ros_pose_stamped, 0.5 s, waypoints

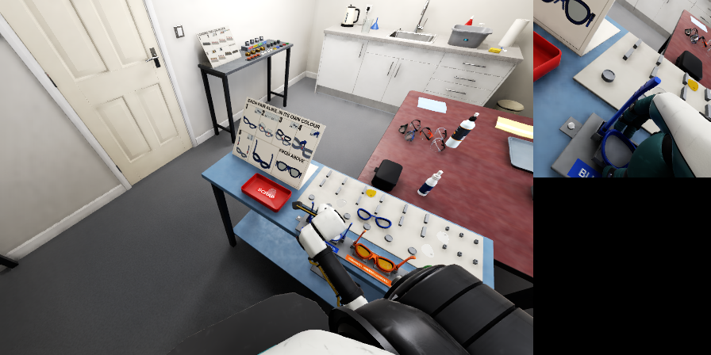R 355 -359 32, 12 9 -99, 60 -80 0, 42, tips 15 17 125, 24 75 125, 6 74 125, -10 43 56, -22 41 51. Base. Head -23 47. Camera 62 -35 714, 63 -26 -73, -39 -92 0
pose: {position: {x: 0.3552, y: -0.3592, z: 0.0324}, orientation: {x: -0.945, y: -0.317, z: -0.072, w: 0.025}}
gripper: {position: 0.0419}
thumb: {thumb_x: 0.0146, thumb_y: 0.0175, thumb_z: 0.1247}
index: {index_x: 0.0237, index_y: 0.0746, index_z: 0.1253}
middle: {middle_x: 0.0062, middle_y: 0.0743, middle_z: 0.1253}
ring: {ring_x: -0.0100, ring_y: 0.0434, ring_z: 0.0558}
little: {little_x: -0.0218, little_y: 0.0415, little_z: 0.0506}
base: {forward: 0.0000, left: 0.0000, turn_left: 0.000}
head: {pan: -0.400, tilt: 0.822}

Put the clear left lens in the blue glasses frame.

pose: {position: {x: 0.3549, y: -0.3590, z: 0.0314}, orientation: {x: -0.945, y: -0.317, z: -0.071, w: 0.026}}
gripper: {position: 0.0520}
thumb: {thumb_x: 0.0145, thumb_y: 0.0134, thumb_z: 0.1246}
index: {index_x: 0.0237, index_y: 0.0801, index_z: 0.1253}
middle: {middle_x: 0.0062, middle_y: 0.0807, middle_z: 0.1252}
ring: {ring_x: -0.0100, ring_y: 0.0409, ring_z: 0.0618}
little: {little_x: -0.0209, little_y: 0.0394, little_z: 0.0564}
base: {forward: -0.0001, left: -0.0002, turn_left: 0.000}
